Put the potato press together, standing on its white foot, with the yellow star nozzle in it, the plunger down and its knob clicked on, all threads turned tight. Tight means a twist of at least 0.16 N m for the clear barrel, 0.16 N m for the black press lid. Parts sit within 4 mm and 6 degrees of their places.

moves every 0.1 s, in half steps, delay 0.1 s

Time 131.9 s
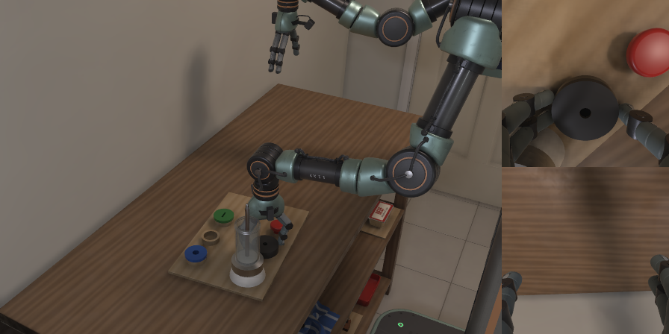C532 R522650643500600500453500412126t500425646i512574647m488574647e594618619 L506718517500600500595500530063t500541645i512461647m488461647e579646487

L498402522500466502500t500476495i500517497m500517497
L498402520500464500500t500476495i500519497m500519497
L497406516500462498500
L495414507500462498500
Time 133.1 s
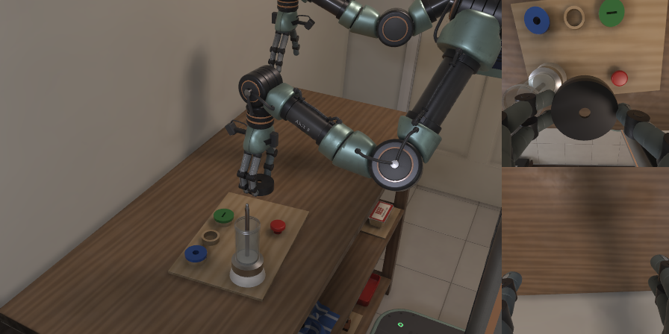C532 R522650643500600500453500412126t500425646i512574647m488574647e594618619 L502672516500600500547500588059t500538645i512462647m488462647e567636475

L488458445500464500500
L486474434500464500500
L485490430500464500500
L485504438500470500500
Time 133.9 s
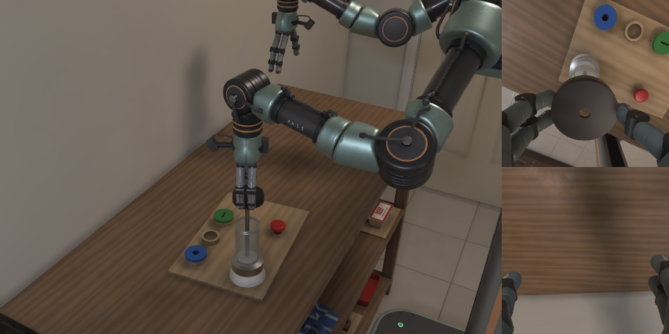C532 R522650643500600500453500412126t500425646i512574647m488574647e594618619 L496666495500600500506500600059t500538645i512462647m488462647e564617454

L504496501
hold
L504498499
L504512499
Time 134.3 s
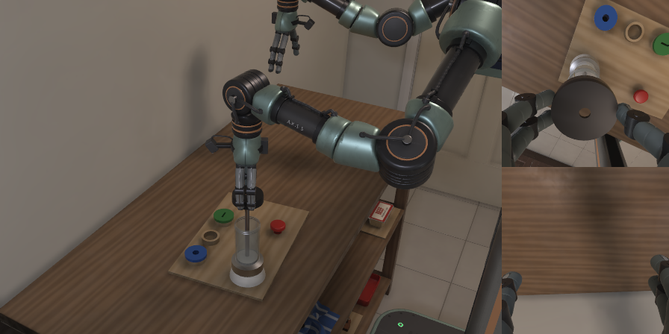C532 R522650643500600500453500412126t500425646i512574647m488574647e594618619 L496666495500600500506500600059t500538645i512462647m488462647e564617454

L504524499
L504526501
L502520500
L502518500
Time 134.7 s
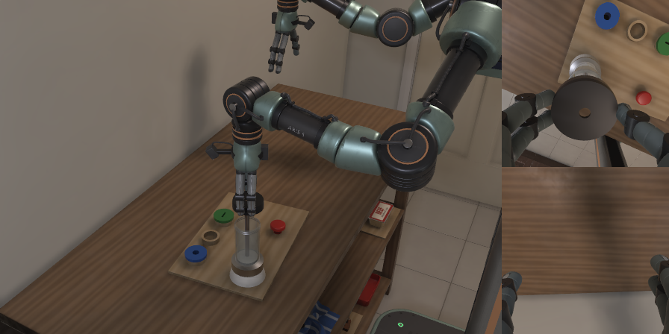C532 R522650643500600500453500412126t500425646i512574647m488574647e594618619 L496670495500600500506500600059t500538645i512462647m488462647e565619455

L504518501
L504520499
L504520499
L504510501
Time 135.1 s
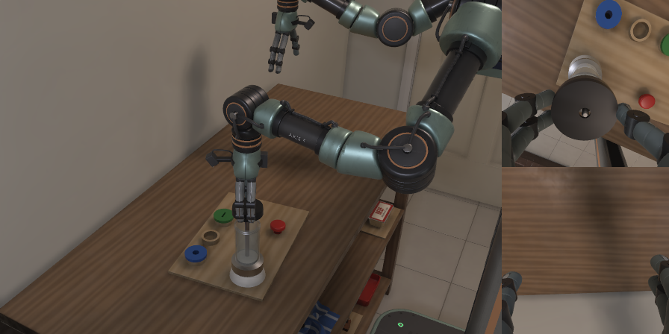C532 R522650643500600500453500412126t500425646i512574647m488574647e594618619 L496675495500600500506500600059t500538645i512462647m488462647e566622457

hold
hold
L504510501502500500500t500473493i500522495m500522495
L504524501t500467490i500526494m500526494
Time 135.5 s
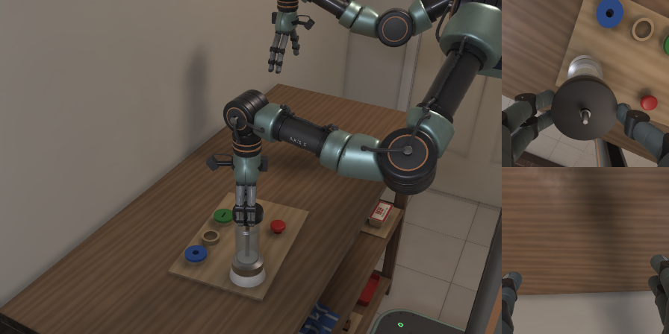C532 R522650643500600500453500412126t500425646i512574647m488574647e594618619 L496677495500600500506500600059t500538645i512462647m488462647e567623457

L504526501502500498500i500527493m500527493
L502520500t500466490
L502516500
L504516501500508502500
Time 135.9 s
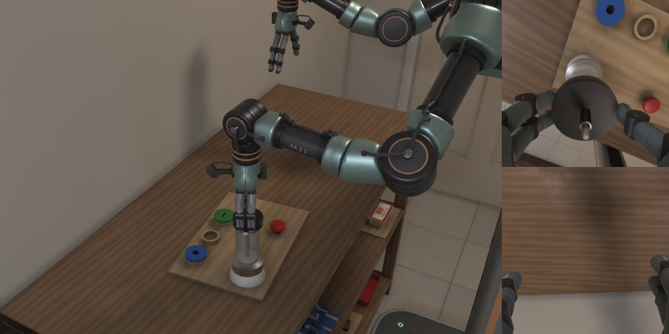C532 R522650643500600500453500412126t500425646i512574647m488574647e594618619 L496682495501600501506498600058t500538645i512463646m488463646e567625459

L504510501500546502500
L504506499498586500500
L504506501498610500500
L504506501498616500500
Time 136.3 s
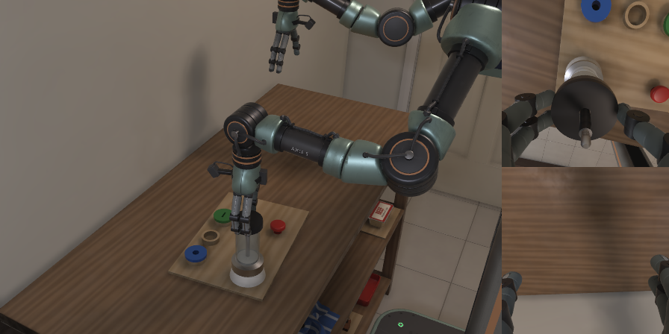C532 R523650643500600500453500412126t500425646i512574647m488574647e594618619 L496683495501600502535498594058t500538645i512463646m488463646e568626460

L504506499498618500500
L504506499498620500500
L504506501500618502500
L504506501500618502500
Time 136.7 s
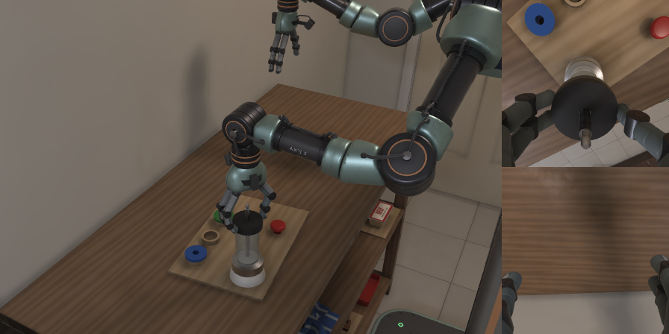C532 R522650643500600500453500412126t500425646i512574647m488574647e594618619 L496683495502600501588498548058t500538645i512463646m488463646e567627461

L504506501500618502500
L504506501498616502500
L504506501500616502500
L504506501500618500500
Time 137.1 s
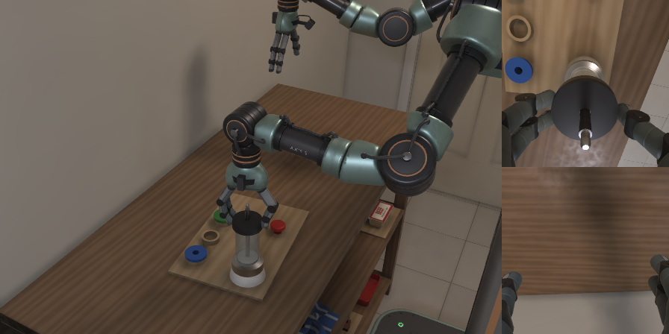C532 R523650643500600500453500412126t500425646i512574647m488574647e594618619 L496683495501600499591498459058t500538645i512463646m488463646e568627462

L504506501500616500500
L504506501502618500500
L504506501502618500500
L504506501502616500500
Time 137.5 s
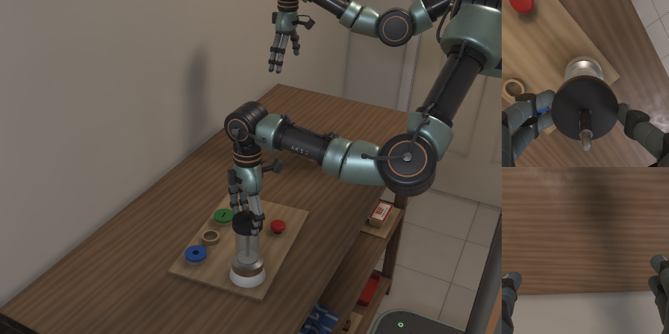C532 R523650643500600500453500412126t500425646i512574647m488574647e594618619 L496684495500600498531498405058t500538645i512463646m488463646e568627461

L504506501502616500500
L504506501502618500500
L504506501502614500500
L504506501502616498500
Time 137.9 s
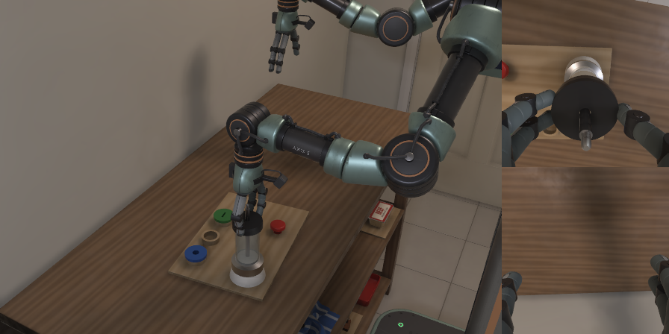C532 R523650643500600500453500412126t500425646i512574647m488574647e594618619 L496684495498600498452498412058t500538645i512463646m488463646e569627460

L502506500502616498500
L502506500500618498500t500474493i500520496m500520496
L504506501500618498500t500491498i500507499m500507499
L504506501500608498500t500501500i500499500m500499500
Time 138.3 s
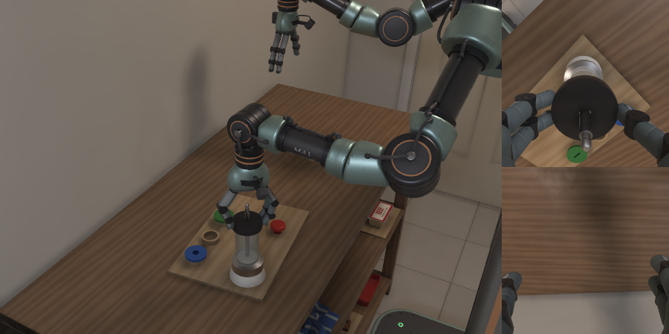C532 R523650643500600500453500412126t500425646i512574647m488574647e594618619 L496684494498600500403498476058t500538645i512463646m488463646e569626459

L504502501500570498500t500502500i500498500m500498500
L504496501500528498500t500503500i500497500m500497500
Lt500504500i500496500m500496500
Lt500508500i500492500m500492500
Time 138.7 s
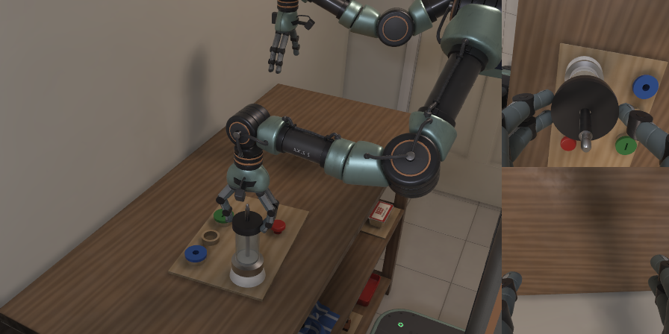C532 R522650643500600500453500412126t500425646i512574647m488574647e594618619 L496684495499600501404499527064t500541645i512460646m488460646e569626459

Lt500506500i500494500m500494500
hold
L504496501500494500500
L504496501500458500500
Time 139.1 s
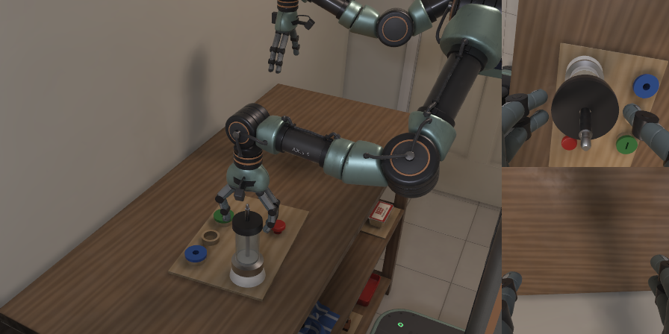C532 R522650643500600500453500412126t500425646i512574647m488574647e594618619 L496684495499600501404499527076t500547645i512454646m488454646e569626459

L502498500502418500500
L502498500502394498500
L504498501500390498500
L504496501500390498500
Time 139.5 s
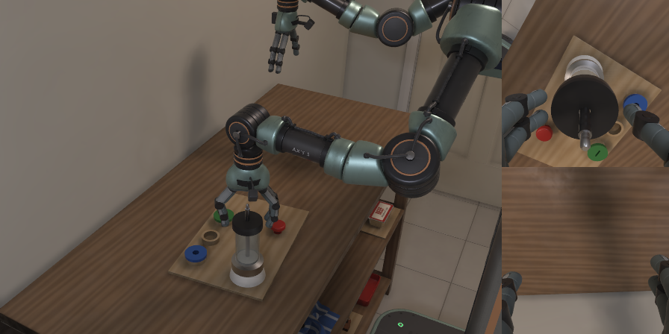C532 R522650643500600500453500412126t500425646i512574647m488574647e594618619 L496684495499600501402499480077t500548645i512454646m488454646e569625459

L504498501500390500500
L502498500500392500500
L504498501502390498500
L504496501502394498500
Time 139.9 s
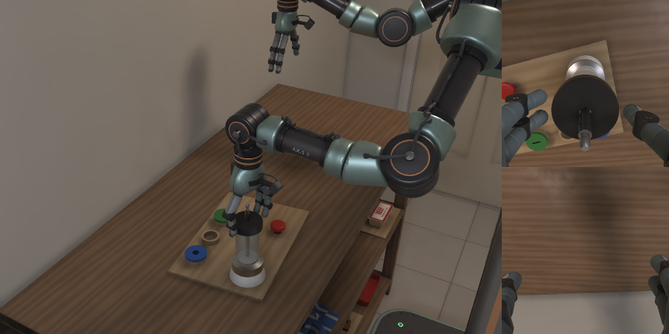C532 R522650643500600500453500412126t500425646i512574647m488574647e594618619 L496684495499600501445500417077t500548645i512454646m488454646e569626459

L504496499500392500500
L504498501500390500500
L504498501500392498500
L502498500500392498500
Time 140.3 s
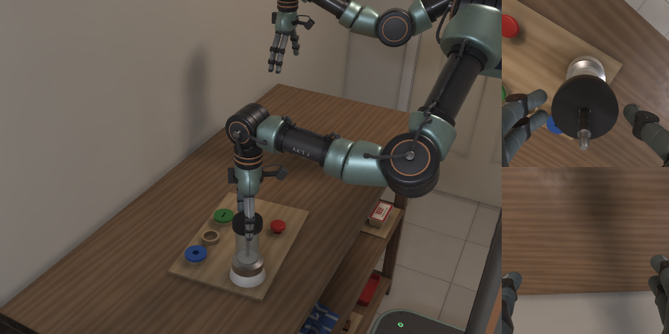C532 R522650643500600500453500412126t500425646i512574647m488574647e594618619 L496684495499600501509501400077t500548645i512454646m488454646e569626459

L502496500500392500500
L504498501500392500500
L504498501500390500500
L504498501500392500500
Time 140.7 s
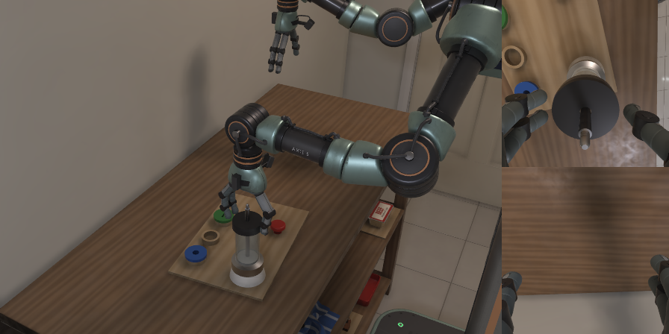C532 R522650643500600500453500412126t500425646i512574647m488574647e594618619 L496684495499600501582501443077t500548645i512454646m488454646e569626459

L502496500500392500500
L502496500500392500500
L504496501500390500500
L504498501500390500500
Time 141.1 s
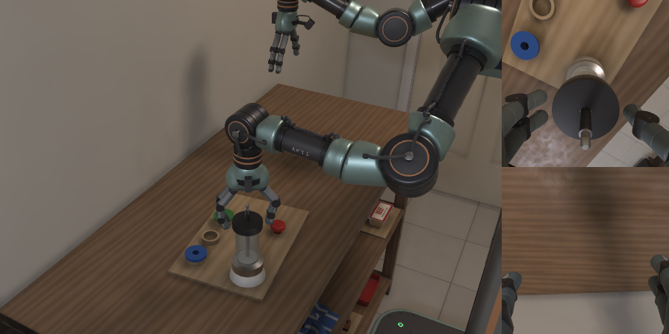C532 R522650643500600500453500412126t500425646i512574647m488574647e594618619 L496684495500600500599500515077t500548645i512454646m488454646e568626460

L504498501500392500500
L504498501500390500500
L502496500500392500500
L502496500500394500500
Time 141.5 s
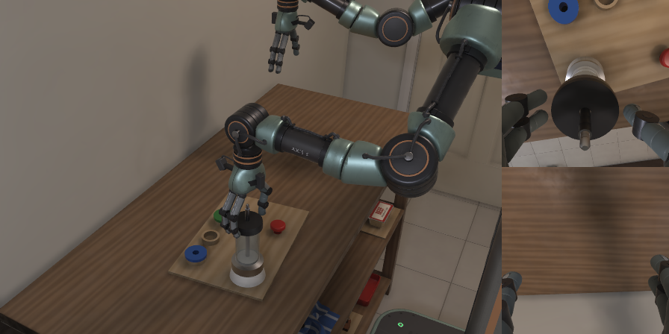C532 R522650643500600500453500412126t500425646i512574647m488574647e594618619 L496684495500600500559500581077t500548645i512454646m488454646e568626460

L504496501500392500500
L504498501500390500500
L504498501500392500500t500495500i500505500m500505500
L502498500500390500500t500494500
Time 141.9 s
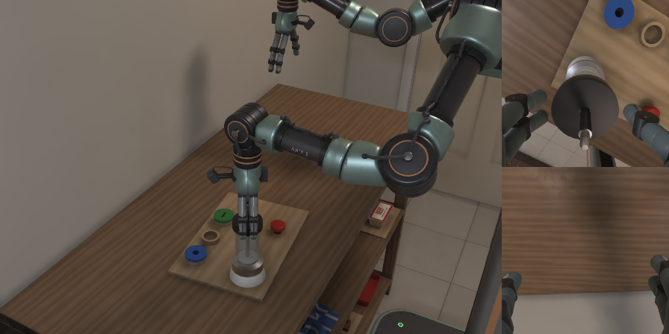C532 R522650643500600500453500412126t500425646i512574647m488574647e594618619 L496684495500600500487500599077t500548645i512454646m488454646e568626460

L502496500500400500500i500505500m500505500
L504496501500434500500t500495500i500505500m500505500
Lt500495500i500505500m500505500
Lt500495500i500505500m500505500
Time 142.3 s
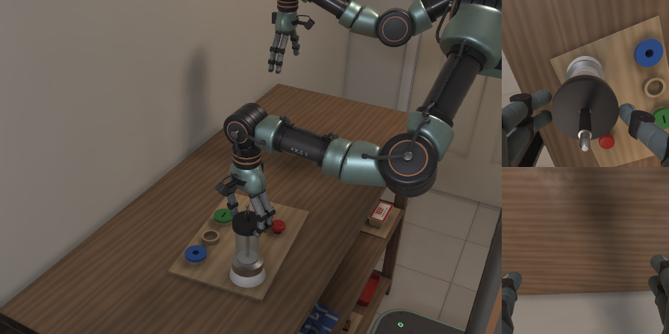C532 R522650643500600500453500412126t500425646i512574647m488574647e594618619 L496684495500600500428500570066t500542645i512459646m488459646e568626460

Lt500500501i500505500m500505500
Lt500493500i500505500m500505500
L502502498t500480496i500514498m500514498
L502506500500506500500t500467491i500522496m500522496
L502506500498542500500t500466489i500525494m500525494
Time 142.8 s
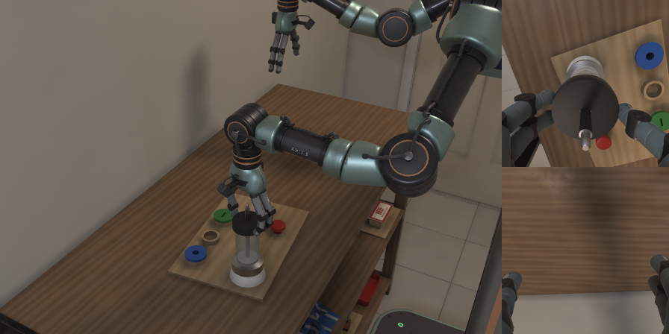C532 R522650643500600500453500412126t500425646i512574647m488574647e594618619 L496684495500600500428500569060t500539645i512462646m488462646e568626460

L504506499498584500500t500466490i500527494m500527494
L504506499500606500500
L504506499500610500500
L504506499500610500500
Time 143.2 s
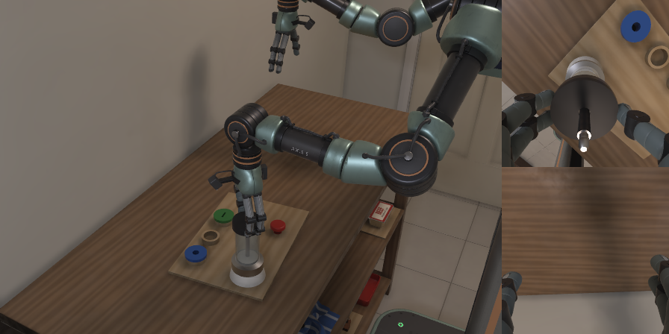C532 R523650643500600500453500412126t500425646i512574647m488574647e594618619 L496684495500600500476500597059t500538645i512462646m488462646e568627461

L502506498500610500500
L502506498500610500500
L502506500500610500500
L502506500500610500500
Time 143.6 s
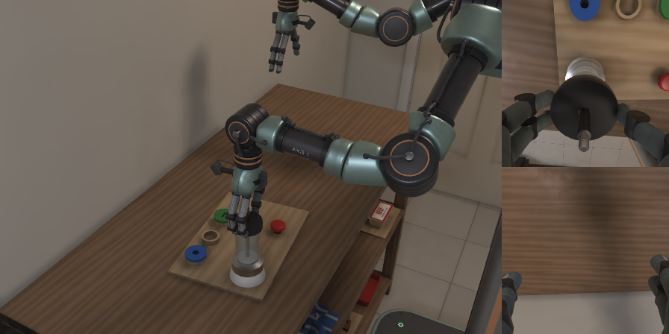C532 R523650643500600500453500412126t500425646i512574647m488574647e594618619 L496684495500600500543500590059t500538645i512462646m488462646e568627460

L502506500500610500500
L502506500500612500500
L502506500500612500500
L502506500500610500500
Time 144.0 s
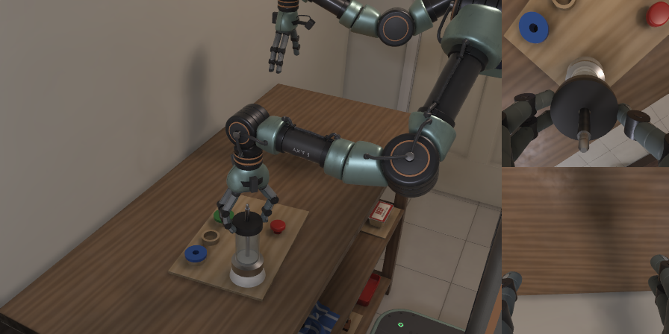C532 R523650643500600500453500412126t500425646i512574647m488574647e594618619 L496684495499600500594501534059t500538645i512462646m488462646e568627460

L502506500500612500500
L502506500500610500500
L502506500500610500500
L504506503500610500500
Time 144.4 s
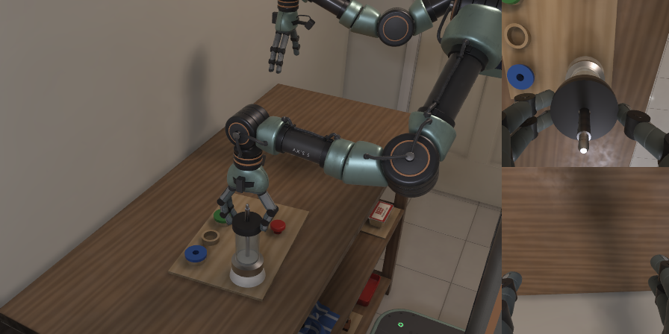C532 R523650643500600500453500412126t500425646i512574647m488574647e594618619 L496684494500600500586500450059t500538645i512462646m488462646e568627460

L504506503500610500500
L504506503500610500500
L504506503500614500500
L504506503500612498500
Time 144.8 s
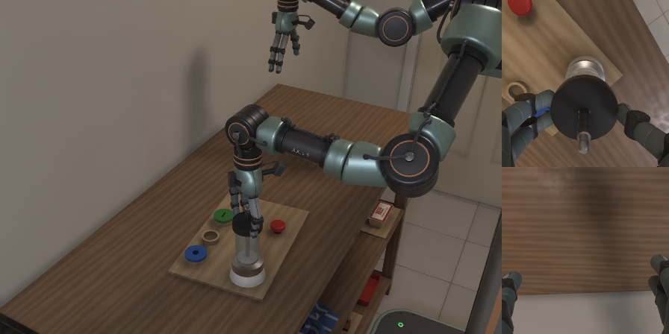C532 R522650643500600500453500412126t500425646i512574647m488574647e594618619 L496684494500600500536500407059t500538645i512462646m488462646e568627460

L504506503500612498500
L504506501500610500500
L506506501500610500500
L506506501500610500500
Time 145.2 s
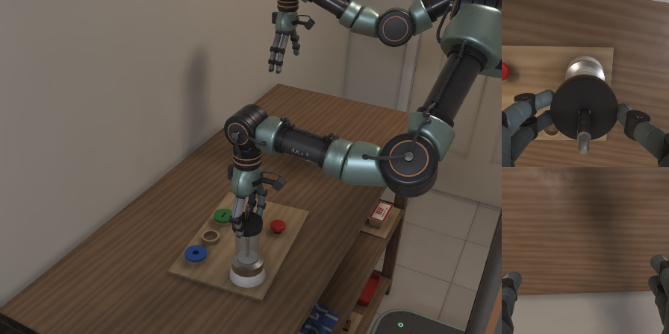C532 R522650643500600500453500412126t500425646i512574647m488574647e594618619 L496685494500600500451500413059t500538645i512462646m488462646e568627461

L504506501500612498500
L506506501500612498500
L506506501500610500500t500474494i500521496m500521496
L506506501500610500500t500491499i500507499m500507499
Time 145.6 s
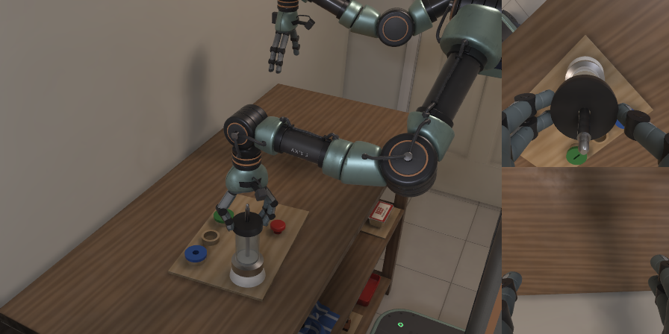C532 R522650643500600500453500412126t500425646i512574647m488574647e594618619 L496685495500600500404500473059t500538645i512462646m488462646e568627461

L504504501500604500500t500501500i500499500m500499500
L504500501500566500500t500502500i500498500m500498500
L504496499500528500500t500503500i500497500m500497500
Lt500503500i500496500m500496500
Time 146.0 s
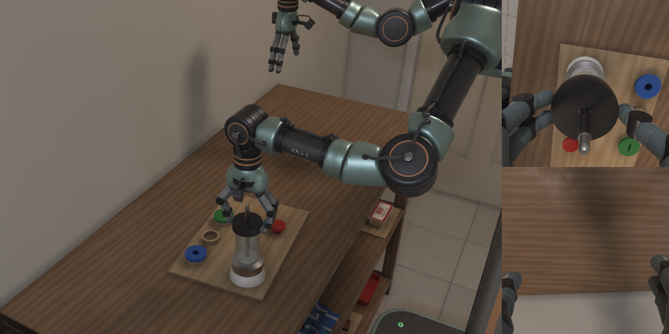C532 R522650643500600500453500412126t500425646i512574647m488574647e594618619 L496685495500600500405500530063t500541645i512460646m488460646e568627461

L504496501t500507500i500493500m500492500
Lm500494500
hold
Lm500499500
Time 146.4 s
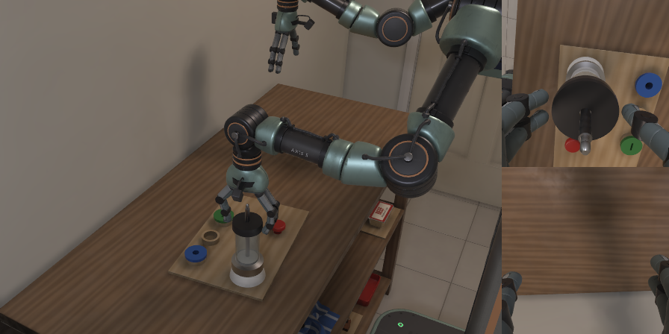C532 R522650643500600500453500412126t500425646i512574647m488574647e594618619 L496685494500600500405500531074t500546645i512455646m488454646e568627460

hold
L502498500500478500500
L502498500500436500500
L504498501500404500500
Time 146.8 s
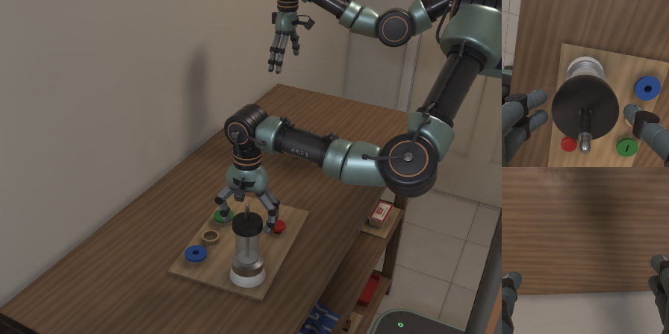C532 R522650643500600500453500412126t500425646i512574647m488574647e594618619 L496685495500600500402500520077t500548645i512454646m488453646e568627460

L504496501500392500500
L504496501500390500500
L504496501500390500500
L504498501500390500500
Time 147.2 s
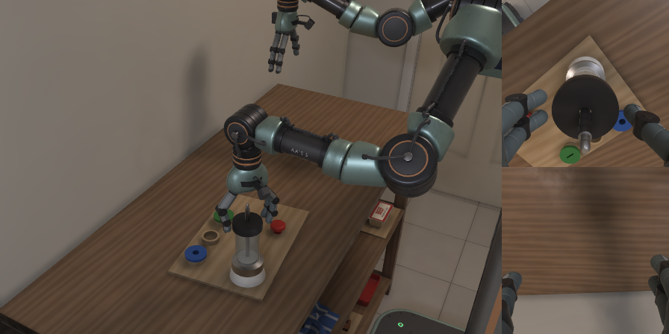C532 R522650643500600500453500412126t500425646i512574647m488574647e594618619 L496684495500600500415500447077t500548645i512454646m488453646e568627460

L502498500500390500500
L502498498500388500500
L504498501500392500500
L504498501500390500500
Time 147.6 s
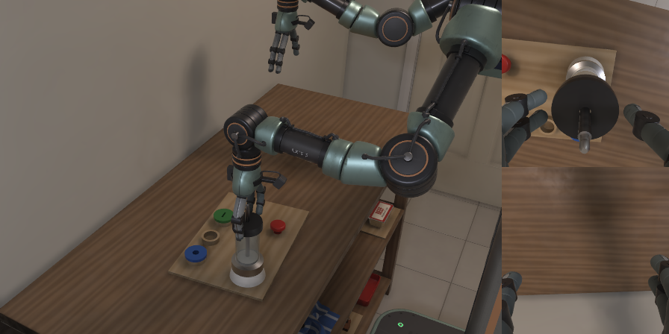C532 R522650643500600500453500412126t500425646i512574647m488574647e594618619 L496685494500600500477501403077t500548645i512454646m488453646e568627460

L504496501500390500500
L504496501500392500500
L504498501500390500500
L502498500500390500500
